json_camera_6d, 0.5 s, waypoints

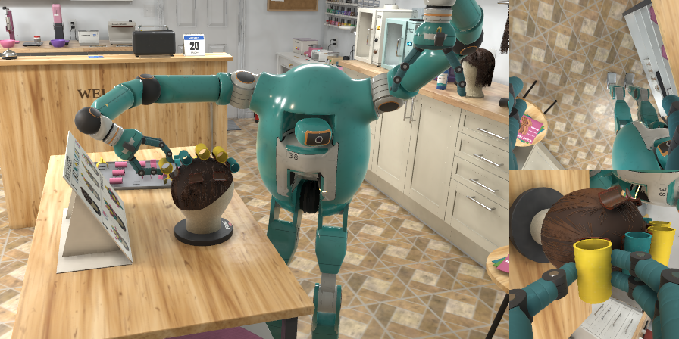R -257 -14 1490, 77 49 42, 56 -82 -7, 26, tips 0 -22 144, 12 21 146, -12 21 146. L 402 -191 1224, -2 94 34, -97 -9 21, 126, tips 0 75 145, 12 -74 147, -12 -74 147. Base. Camera 722, 2 -94 -34
{"right": {"position": [-0.257, -0.014, 1.490], "rotation": [-0.306, -0.292, 0.906, 0.565, -0.822, -0.074], "gripper": 0.026, "thumb": [0.000, -0.022, 0.144], "index": [0.012, 0.021, 0.146], "middle": [-0.012, 0.021, 0.146]}, "left": {"position": [0.402, -0.191, 1.224], "rotation": [-0.227, 0.326, -0.918, -0.974, -0.092, 0.208], "gripper": 0.126, "thumb": [0.000, 0.075, 0.145], "index": [0.012, -0.074, 0.147], "middle": [-0.012, -0.074, 0.147]}, "base": [0.000, 0.000, 0.000]}

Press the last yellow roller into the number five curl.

{"right": {"position": [-0.238, -0.002, 1.501], "rotation": [-0.293, -0.307, 0.905, 0.573, -0.815, -0.091], "gripper": 0.011, "thumb": [0.000, 0.008, 0.130], "index": [0.012, -0.002, 0.137], "middle": [-0.012, -0.004, 0.136]}, "left": {"position": [0.402, -0.191, 1.224], "rotation": [-0.227, 0.325, -0.918, -0.974, -0.092, 0.208], "gripper": 0.126, "thumb": [0.000, 0.075, 0.145], "index": [0.012, -0.074, 0.147], "middle": [-0.012, -0.074, 0.147]}, "base": [0.000, 0.000, 0.000]}
